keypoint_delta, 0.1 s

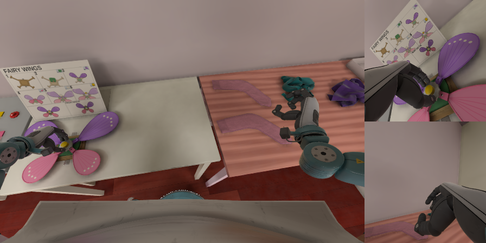R 344 379 301, -20 57 79, 64 -54 55, 17, tips 17 25 106, 17 70 108, 6 44 74. L -483 528 201, 0 100 0, 31 0 -95, 32, tips 15 -23 124, 23 -70 125, 6 -70 125. Base. Head 0 60. Camera 575, 0 87 50, 100 0 0

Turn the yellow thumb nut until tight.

R500500500497503498503498503t500499500i500500500m500500500 L500501501515499518483499480t500496500i500505500m500505500 B500500500 E500500
